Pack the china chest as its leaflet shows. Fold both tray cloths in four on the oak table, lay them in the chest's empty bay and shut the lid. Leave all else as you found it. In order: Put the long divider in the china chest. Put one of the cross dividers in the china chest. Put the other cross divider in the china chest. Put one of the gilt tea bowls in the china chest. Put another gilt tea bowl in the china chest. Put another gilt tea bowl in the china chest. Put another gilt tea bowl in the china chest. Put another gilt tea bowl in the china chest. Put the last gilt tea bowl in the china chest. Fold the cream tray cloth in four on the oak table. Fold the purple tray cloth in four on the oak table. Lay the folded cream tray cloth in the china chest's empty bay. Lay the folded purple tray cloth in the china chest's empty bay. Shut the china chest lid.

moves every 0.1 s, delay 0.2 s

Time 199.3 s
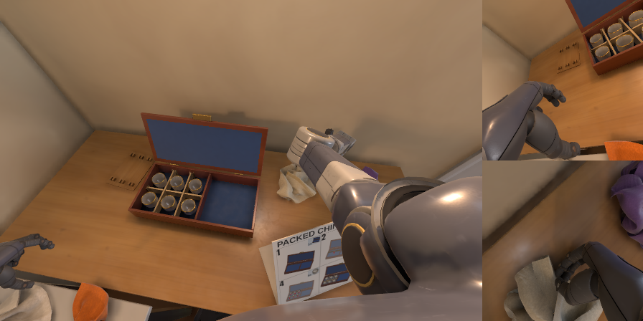C554 R585689370436577500577564500000t516544621i523558624m506557623r490540559l479539553e546592325 L370639266500600500513500401073t515497624i524410626m507409625r490460566l479461559e391549176 E481553

R500501499t501506498i500496499m500496499r500501499l500501499
Rt501507497r500502499l500501499
Rt499493503i501501502m500501502r500499509l500499508
R500500499t500498502i500502501m500501501r500499508l501498507
Rt501508498i499496499m500496499r500499505l501499504
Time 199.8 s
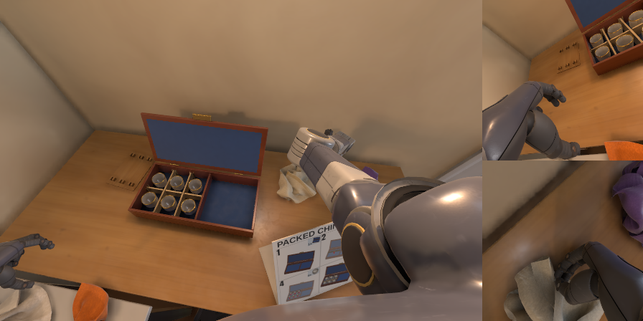C554 R585689370436577500577564500000t516545621i523555623m506554623r490542557l478541551e546593324 L370639266500600500513500401073t515497624i524410626m507409625r490460566l479461559e391549176 E481553

Rt502519492i498491496m499491495r500500497l501501498
Rt499499502i501498501m500498501r500500502l500500502
R500501499m500499502
Rt499497503i501498501m501499502
Rt500502501i500495500m501496501
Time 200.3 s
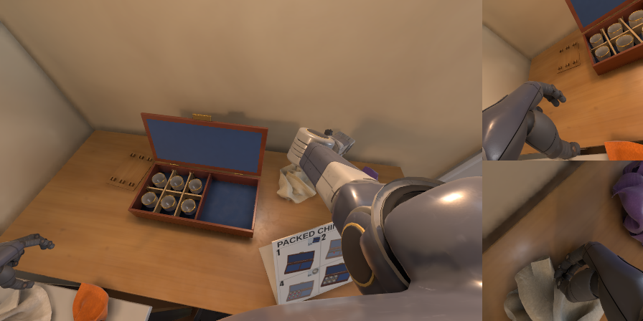C554 R585689370436577500577564500000t516546622i523555624m505552623r490540562l479540556e546593324 L370639266500600500513500401073t515497624i524410626m507409625r490460566l479461559e391549176 E481553

Rt500504500i500495500m500495500
Ri499494500m500494500
Rt500507498m499495498
Rt502525490i496488495m498488493r500500498l500500498
Rt505540479i494482491m497481487r500500497
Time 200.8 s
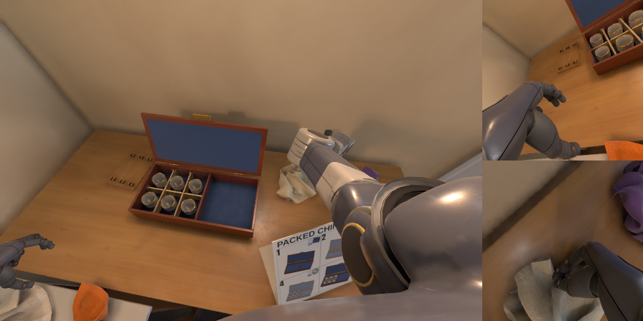C554 R584690370436577500577564500000t516543625i525552626m507550627r490540566l479539560e546593324 L370639266500600500513500401073t515497624i524410626m507409625r490460566l479461559e391549176 E481553

Rt506545473i493479489m497479485l501500497
Rt506544473i492477488m497478485r500500497l501501497
R500500499m497479486r500500497
Rl500500498
Rr500500497l500500498
